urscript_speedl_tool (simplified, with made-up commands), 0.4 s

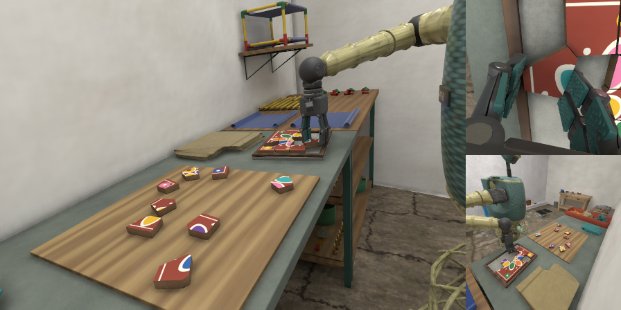R 253 297 981, 0 100 1, -75 0 66, 52. Base. Camera 344, -4 31 95, 99 13 0

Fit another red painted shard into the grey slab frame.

speedl(in_tool([0.000, -0.001, 0.015, 0.00, 0.00, 0.00]), a=5)
rq_move(163)
set_base([0.000, 0.000, 0.000])
